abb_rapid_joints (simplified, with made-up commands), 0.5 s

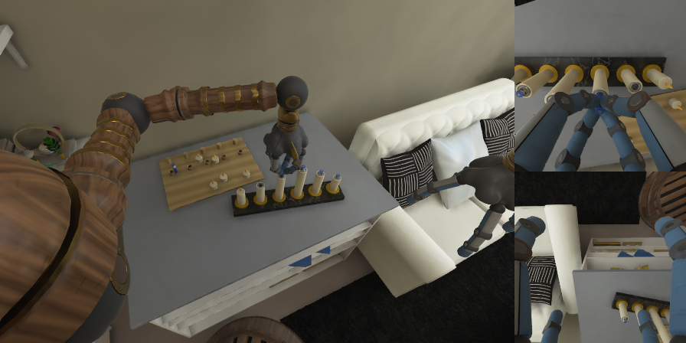R joints 68 98 -93 120 94 -83 -38, 584 -340 278, 2 -1 -100, 0 100 -1, 195, tips 0 -110 179, 109 0 179, 0 109 179, -109 0 179. L joints 43 78 -88 113 79 -96 56, 619 143 205, 0 0 -100, -97 22 0, 8, tips 0 13 178, 14 0 179, 0 -14 179, -13 0 178. Torso joints 387. Base. Head 22 50. Camera 109 28 806, 59 24 -77, 37 -93 0
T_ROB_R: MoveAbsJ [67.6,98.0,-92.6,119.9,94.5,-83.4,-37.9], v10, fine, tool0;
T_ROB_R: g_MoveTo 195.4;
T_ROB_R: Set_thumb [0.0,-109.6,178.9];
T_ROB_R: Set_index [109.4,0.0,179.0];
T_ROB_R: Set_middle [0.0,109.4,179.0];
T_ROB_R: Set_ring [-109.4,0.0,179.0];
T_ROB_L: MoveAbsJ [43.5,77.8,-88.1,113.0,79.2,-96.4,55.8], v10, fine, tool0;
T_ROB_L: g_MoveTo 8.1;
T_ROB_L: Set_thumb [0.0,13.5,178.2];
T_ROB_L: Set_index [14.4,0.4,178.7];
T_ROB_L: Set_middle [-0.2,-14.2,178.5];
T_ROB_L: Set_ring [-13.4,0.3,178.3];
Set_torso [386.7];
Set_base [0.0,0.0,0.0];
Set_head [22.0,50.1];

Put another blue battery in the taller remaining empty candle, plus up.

T_ROB_L: MoveAbsJ [43.6,77.1,-89.8,112.6,77.9,-95.0,55.5], v30, fine, tool0;
T_ROB_L: g_MoveTo 0.0;
T_ROB_L: Set_thumb [0.0,8.0,175.7];
T_ROB_L: Set_index [4.9,0.4,173.7];
T_ROB_L: Set_middle [0.3,-5.2,174.0];
T_ROB_L: Set_ring [-5.4,0.3,173.8];
Set_base [0.0,0.2,0.0];
